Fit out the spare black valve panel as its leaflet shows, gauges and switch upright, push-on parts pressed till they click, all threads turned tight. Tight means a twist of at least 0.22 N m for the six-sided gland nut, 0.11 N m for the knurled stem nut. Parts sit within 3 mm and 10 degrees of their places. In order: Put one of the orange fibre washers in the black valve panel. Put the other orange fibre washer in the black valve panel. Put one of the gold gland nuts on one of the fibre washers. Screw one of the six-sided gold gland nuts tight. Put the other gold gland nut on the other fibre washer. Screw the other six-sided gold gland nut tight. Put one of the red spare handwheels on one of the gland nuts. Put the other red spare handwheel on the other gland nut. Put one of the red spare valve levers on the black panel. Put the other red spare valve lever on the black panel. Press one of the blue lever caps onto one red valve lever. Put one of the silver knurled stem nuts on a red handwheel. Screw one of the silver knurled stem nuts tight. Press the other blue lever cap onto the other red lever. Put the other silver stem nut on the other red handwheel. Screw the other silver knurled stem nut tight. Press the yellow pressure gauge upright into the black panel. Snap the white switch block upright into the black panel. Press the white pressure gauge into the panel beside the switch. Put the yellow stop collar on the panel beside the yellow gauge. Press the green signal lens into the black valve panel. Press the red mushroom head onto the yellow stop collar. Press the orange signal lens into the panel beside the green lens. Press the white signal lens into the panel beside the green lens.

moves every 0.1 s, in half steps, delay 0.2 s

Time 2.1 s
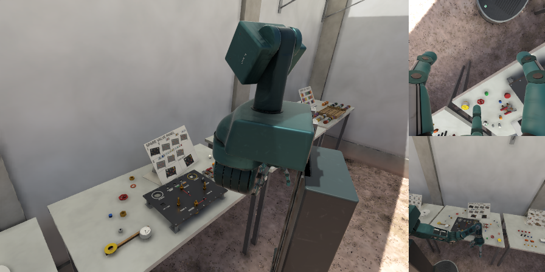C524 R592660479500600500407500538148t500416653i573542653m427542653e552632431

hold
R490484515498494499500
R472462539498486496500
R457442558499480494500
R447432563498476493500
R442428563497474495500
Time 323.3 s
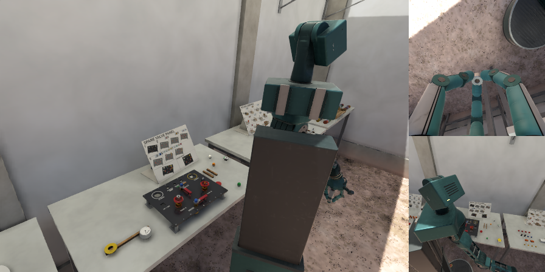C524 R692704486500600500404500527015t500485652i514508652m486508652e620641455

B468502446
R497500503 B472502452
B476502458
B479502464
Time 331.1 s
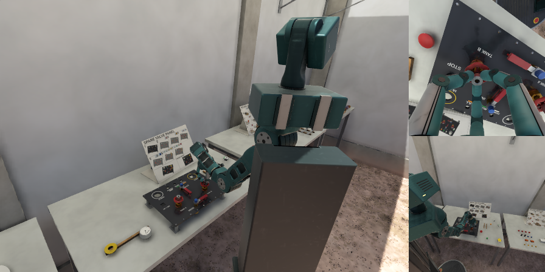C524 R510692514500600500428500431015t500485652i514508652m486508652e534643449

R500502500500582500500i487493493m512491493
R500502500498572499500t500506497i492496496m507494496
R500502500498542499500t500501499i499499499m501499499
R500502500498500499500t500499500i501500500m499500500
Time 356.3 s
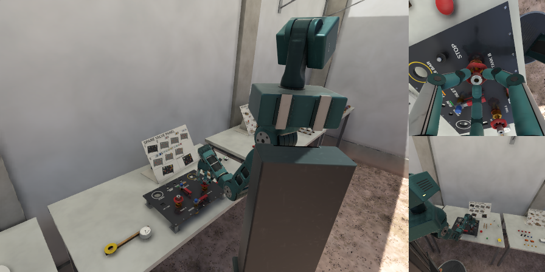C524 R509692514501600500510500401025t500479653i518510653m482511653e543649441

R500500500499534502500t500506500i495497500m505497500
R498502499499582502500t500501499i495497499m501499499
R498502499500606500500t500503498i498499499m504498498
R498502499501612498500t500507496i492496495m509495495
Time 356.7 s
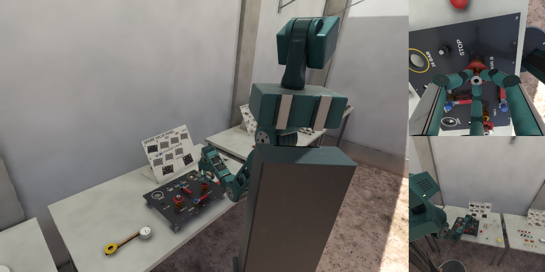C524 R510692514500600500494500400017t500483654i514508653m485509654e542649442

R499500502498612499500t500512495i488493493m514492493
R499500502498610499500t500513495i486492492m516491492
R499498502498612499500
R499498502501610498500t500510496i488493494m513492493
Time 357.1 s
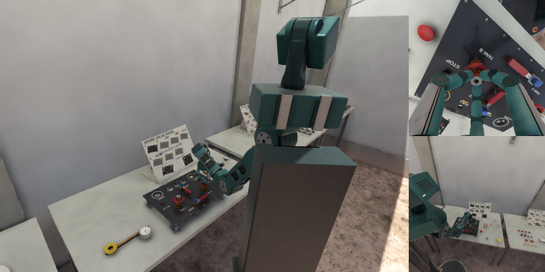C524 R510692514499600500431499428015t500485652i513507652m486508653e536645447

R499498502500576497500t500504498i495497497m506497497
R500498503498534499500t500499500i501500500m499500500
R500498503499474502500
R500500500500422500500t500498500i501501500m498501500
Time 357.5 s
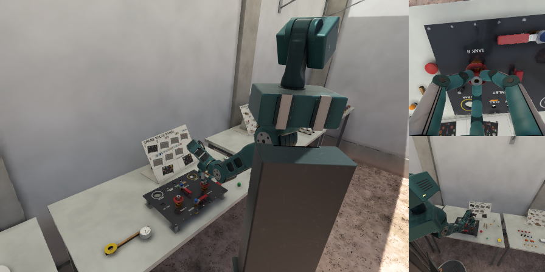C524 R509692514500600500401500484016t500484653i514508653m485509653e529636457

R501500498500394500500t500498499i501501499
R501500498500386500500t500496499i503502499m496502499
R501500498500386500500m497502500
R501500498500386500500t500498500i502501500m498501500
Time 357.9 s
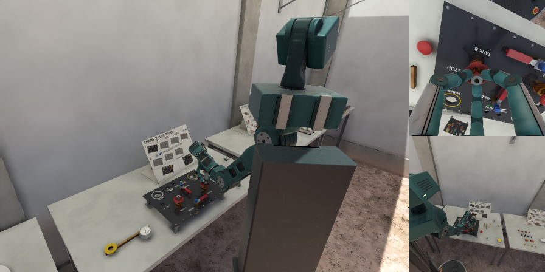C524 R509692514500600499426500433021t500481653i516509652m483510653e533642450

R503500500502386501500
R502500501502390501500t500501500i500500501m502499500
R502500501502426501500t500505500i497498501m505497500
R502500501502476501500i496498500
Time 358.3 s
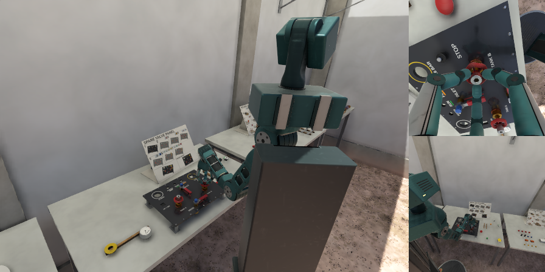C524 R509692514500600500500500400026t500479652i518510652m481511653e541648442

R500502500500534500500t500505500i495497500m505497500
R500502497498580499500t500505500i495497500m501499500
R498500499500602500500t500501500i499499500m502499499
R500502500500608500500t500505497i495497496m507496496
